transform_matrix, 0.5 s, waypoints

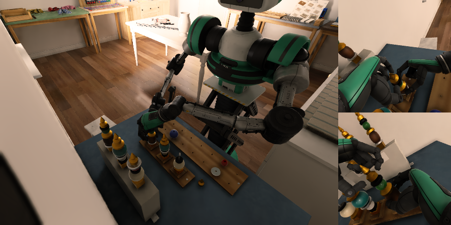R 494 -88 66, 32 88 -34, 94 -35 -1, 33, tips 16 20 124, 23 69 125, 6 69 125, -10 41 57, -22 41 51. L 492 -81 135, -16 -22 -96, -75 66 -3, 20, tips 17 -22 107, 18 -72 108, 6 -44 73, -9 -39 63, -22 -40 57. Base. Camera 797 381 702, -50 -56 -66, -75 66 1
right matrix: 0.125 0.938 0.324 0.494 0.316 -0.348 0.883 -0.088 0.940 -0.008 -0.340 0.066; gripper: 0.033; thumb: 0.016 0.020 0.124; index: 0.023 0.069 0.125; middle: 0.006 0.069 0.125; ring: -0.010 0.041 0.057; little: -0.022 0.041 0.051
left matrix: -0.645 -0.748 -0.156 0.492 -0.716 0.663 -0.218 -0.081 0.267 -0.029 -0.963 0.135; gripper: 0.020; thumb: 0.017 -0.022 0.107; index: 0.018 -0.072 0.108; middle: 0.006 -0.044 0.073; ring: -0.009 -0.039 0.063; little: -0.022 -0.040 0.057
base: 0.000 0.000 0.000

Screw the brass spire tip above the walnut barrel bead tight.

right matrix: 0.125 0.938 0.325 0.493 0.316 -0.348 0.883 -0.089 0.940 -0.008 -0.340 0.066; gripper: 0.019; thumb: 0.017 0.050 0.115; index: 0.022 0.054 0.121; middle: 0.006 0.055 0.120; ring: -0.011 0.042 0.056; little: -0.021 0.041 0.051
left matrix: 0.313 -0.944 0.108 0.494 -0.912 -0.330 -0.244 -0.080 0.266 -0.022 -0.964 0.136; gripper: 0.017; thumb: 0.017 -0.026 0.106; index: 0.017 -0.068 0.107; middle: 0.006 -0.044 0.075; ring: -0.010 -0.040 0.066; little: -0.021 -0.039 0.059
